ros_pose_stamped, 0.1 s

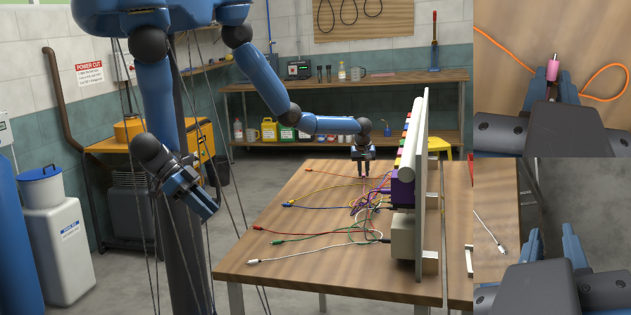R 392 -387 252, 65 20 -73, 30 -95 0, 28. L 359 643 27, -11 26 -96, 91 42 1, 18. Base. Camera 1128 -1192 681, -60 76 -27, 80 59 -10
right_pose: {position: {x: 0.3923, y: -0.3874, z: 0.2521}, orientation: {x: -0.920, y: -0.140, z: -0.362, w: 0.055}}
right_gripper: {position: 0.0285}
left_pose: {position: {x: 0.3592, y: 0.6432, z: 0.0274}, orientation: {x: -0.534, y: -0.833, z: -0.079, w: 0.119}}
left_gripper: {position: 0.0185}
base: {forward: 0.0000, left: 0.0000, turn_left: 0.000}

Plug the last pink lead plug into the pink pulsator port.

left_pose: {position: {x: 0.3593, y: 0.6433, z: 0.0261}, orientation: {x: -0.534, y: -0.833, z: -0.079, w: 0.118}}
